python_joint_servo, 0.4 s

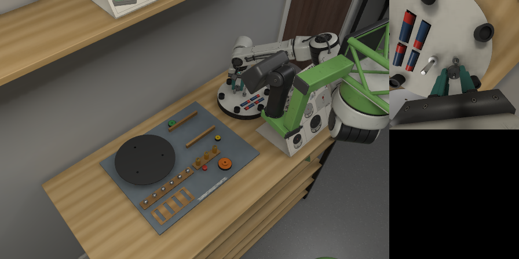R joints 41 85 -112 81 88 -67 84, 928 -92 45, 0 0 -100, 68 73 0, 29. Torso joints 500. Base. Camera 53 664 1120, 55 -32 -77, -52 -85 -1
arm.servo_j([0.714, 1.490, -1.958, 1.414, 1.545, -1.174, 1.470])
arm.gripper.move(0.029)
torso.move(0.500)
base.move(0.000, 0.000, 0.000)

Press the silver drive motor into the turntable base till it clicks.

arm.servo_j([0.714, 1.492, -1.956, 1.414, 1.547, -1.177, 1.468])
arm.gripper.move(0.040)
